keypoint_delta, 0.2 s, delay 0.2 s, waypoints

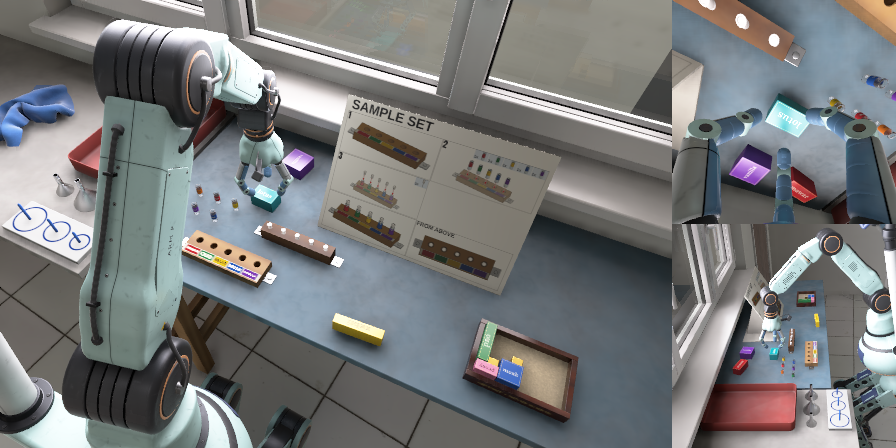R -141 759 717, 0 100 0, -88 0 47, 58, tips 0 -37 147, 32 18 146, -32 19 146. Base. Camera 830, 2 78 62, 100 -2 0

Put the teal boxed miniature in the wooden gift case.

R500522500504500497496500502t500500500i500500500m500500500 B501500500
